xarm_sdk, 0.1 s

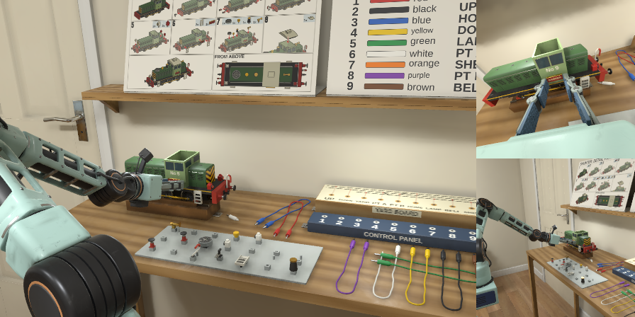R 695 265 913, 95 0 -32, -1 -100 -1, 37. Base. Camera -379 -390 1376, 88 37 -31, 37 -93 -5
arm.set_servo_cartesian([694.8, 265.1, 913.2, -178.3, -71.2, -2.1])
arm.set_gripper_position(226)
base.move(0.0, 0.0, 0.0)

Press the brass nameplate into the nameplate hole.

arm.set_servo_cartesian([692.6, 264.9, 913.2, -178.4, -71.3, -1.9])
arm.set_gripper_position(170)
